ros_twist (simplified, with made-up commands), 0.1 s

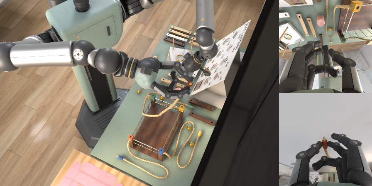R 713 31 717, 74 64 -18, 52 -73 -44, 12, tips 0 -17 147, 23 24 147, 0 12 147, -23 -21 97. L 419 280 230, -35 -29 -89, 38 -91 15, 15, tips 0 16 145, 23 -19 146, 0 -16 147, -23 22 98. Base. Camera 1058 -305 1442, -46 25 -85, 55 83 -6

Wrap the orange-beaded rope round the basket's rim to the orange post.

right_twist: {linear: {x: 0.099, y: -0.023, z: 0.193}, angular: {x: 0.00, y: 0.00, z: 0.00}}
right_gripper: {position: 0.000}
right_thumb: {thumb_x: 0.000, thumb_y: 0.000, thumb_z: 0.000}
right_index: {index_x: 0.000, index_y: 0.000, index_z: 0.000}
right_middle: {middle_x: 0.000, middle_y: 0.000, middle_z: 0.000}
right_ring: {ring_x: 0.000, ring_y: 0.000, ring_z: 0.000}
left_twist: {linear: {x: 0.000, y: 0.000, z: 0.000}, angular: {x: 0.00, y: 0.00, z: 0.00}}
left_gripper: {position: 0.015}
left_thumb: {thumb_x: 0.000, thumb_y: 0.000, thumb_z: 0.000}
left_index: {index_x: 0.000, index_y: 0.000, index_z: 0.000}
left_middle: {middle_x: 0.000, middle_y: 0.000, middle_z: 0.000}
left_ring: {ring_x: 0.000, ring_y: 0.000, ring_z: 0.000}
cmd_vel: {linear: {x: 0.000, y: 0.000}, angular: {z: 0.00}}
